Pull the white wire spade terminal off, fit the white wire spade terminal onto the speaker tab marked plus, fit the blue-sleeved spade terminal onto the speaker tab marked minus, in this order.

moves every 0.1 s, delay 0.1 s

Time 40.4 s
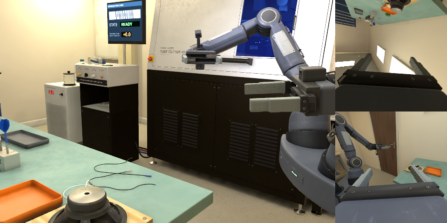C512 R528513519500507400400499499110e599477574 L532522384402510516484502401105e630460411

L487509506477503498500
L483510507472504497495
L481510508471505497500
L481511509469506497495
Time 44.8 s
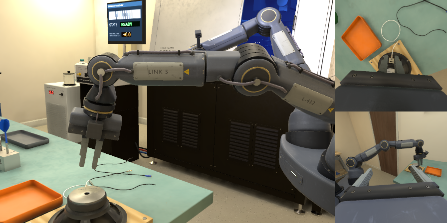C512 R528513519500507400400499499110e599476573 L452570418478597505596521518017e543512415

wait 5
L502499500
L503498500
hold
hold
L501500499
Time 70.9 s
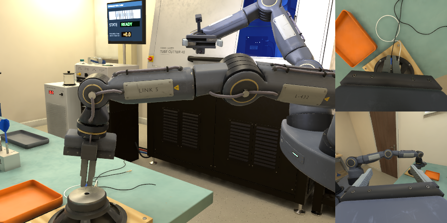C512 R528499520501507400400499499110e599461573 L450582417484599506598514516003e538518416

L506502483495498499500
L505501487496498499500
L504500493497499499500
L504499499499500499500
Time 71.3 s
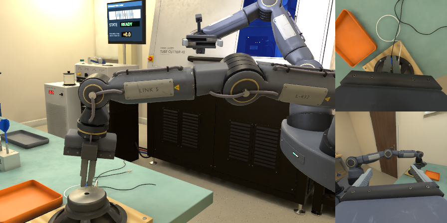C512 R528499519501507400400499499110e599461573 L450582417484599506598515517003e538518417

R501499499 L503499502
R502499500 L502498505500500500500
L502498506
L502498507501501500500
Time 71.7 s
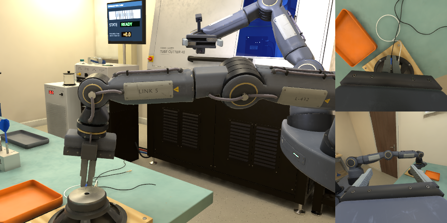C512 R528498519500507400400499499110e599461573 L450582417485599505598514517003e538519418

hold
hold
L502498508
hold
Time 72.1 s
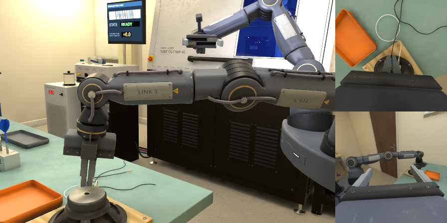C512 R528498519500507400400499500110e600461573 L450582417485599504598514516003e538521419

hold
L502498504
L502499501501500501511
L503499500
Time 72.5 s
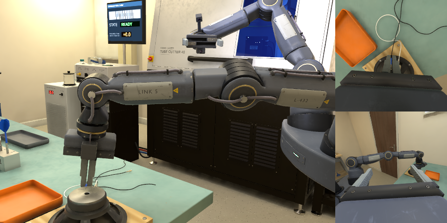C512 R528498519500507400400499500110e600461574 L450582417485599505598514516003e538519418

hold
R501499500 L502499501
R501499499 L502499500
hold
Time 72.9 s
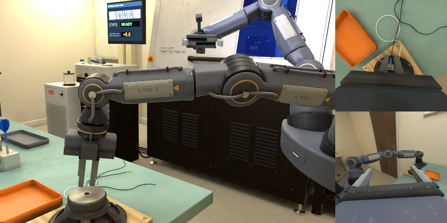C512 R528498519500507400400499499110e599461574 L450582417485599505598514516014e538518417

hold
L502499501
hold
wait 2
L503494500
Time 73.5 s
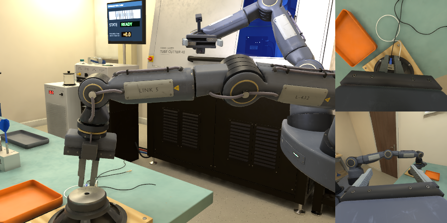C512 R528498519501507400400499499110e599461574 L450582417485599505598514516014e538518417

L504487501
L505477503499500502500
L507469505498500505500
L509465507498499509500
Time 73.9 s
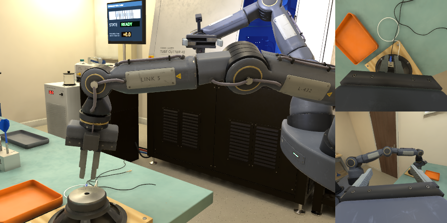C512 R528498519500507400400499499110e599461574 L452574419481598503597518516014e541504414

L510465509498499512500
L511467511497500513500
L510471509497500513500
L509474508498500511500
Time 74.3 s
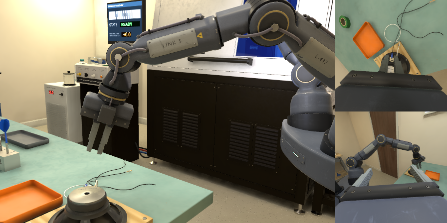C512 R528498519501507400400499499110e599461574 L456559423462593499591537516014e552481412

L507481505499500507500
L504489503499500504500
L502494502499499502500
hold
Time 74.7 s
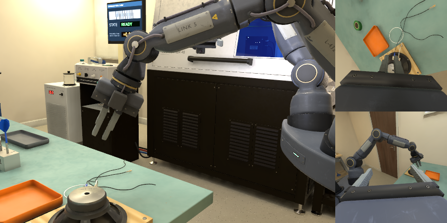C512 R528498519501507400400499499110e599461574 L457554425455589497588545515014e557475413

L501499500500500501500
hold
hold
hold
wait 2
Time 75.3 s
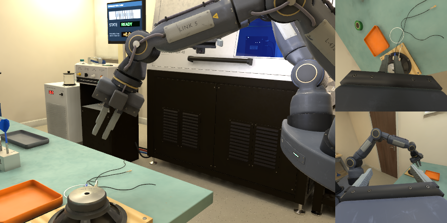C512 R528498519500507400400499499110e599461574 L457554425454589497588545515014e557474413

L500499500
hold
hold
hold
hold
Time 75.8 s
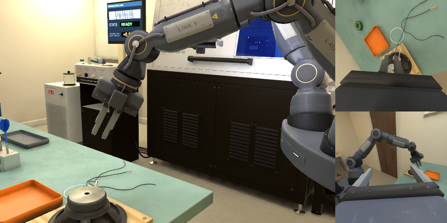C512 R528498519500507400400499499110e599461574 L457554425454589497588545515014e557475413

hold
hold
hold
hold
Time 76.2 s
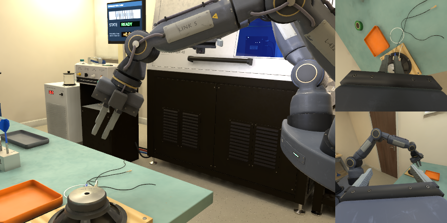C512 R528498519500507400400499500110e599461574 L457554425454589497588545515014e557475413

hold
hold
hold
hold
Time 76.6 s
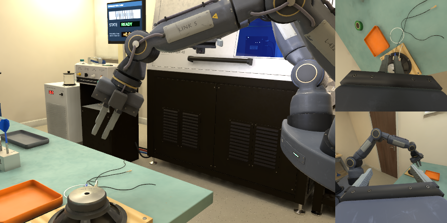C512 R528498519500507400400499499110e599461574 L457554425454589497588545515014e557475413

done
